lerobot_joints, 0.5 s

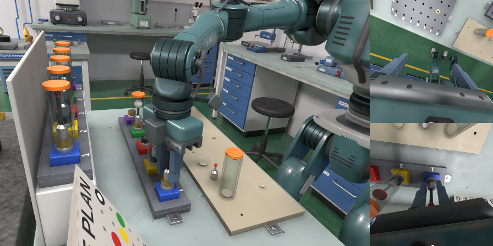R joints 84 2 -98 43 -88 81 30, 595 -45 923, -1 0 -100, -19 98 0, 25. L joints -26 130 41 117 126 -82 47, 370 251 1159, 0 0 -100, 0 -100 0, 110. Torso joints 441. Base. Camera 794 304 1213, -49 -76 -42, -86 51 8
{"right_j1.pos": 84.1, "right_j2.pos": 2.3, "right_j3.pos": -97.8, "right_j4.pos": 42.5, "right_j5.pos": -87.9, "right_j6.pos": 80.6, "right_j7.pos": 29.6, "right_grip.pos": 22, "left_j1.pos": -25.6, "left_j2.pos": 130.2, "left_j3.pos": 41.2, "left_j4.pos": 116.6, "left_j5.pos": 125.8, "left_j6.pos": -81.6, "left_j7.pos": 46.9, "left_grip.pos": 100, "t1.pos": 441.0, "forward.pos": 0.0, "left.pos": 0.0, "turn_left.pos": 0.0}

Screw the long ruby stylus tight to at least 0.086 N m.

{"right_j1.pos": 83.9, "right_j2.pos": 2.3, "right_j3.pos": -97.3, "right_j4.pos": 42.6, "right_j5.pos": -88.6, "right_j6.pos": 80.9, "right_j7.pos": -34.0, "right_grip.pos": 22, "left_j1.pos": -25.6, "left_j2.pos": 130.2, "left_j3.pos": 41.2, "left_j4.pos": 116.6, "left_j5.pos": 125.8, "left_j6.pos": -81.6, "left_j7.pos": 46.9, "left_grip.pos": 100, "t1.pos": 441.0, "forward.pos": 0.0, "left.pos": 0.0, "turn_left.pos": 0.0}
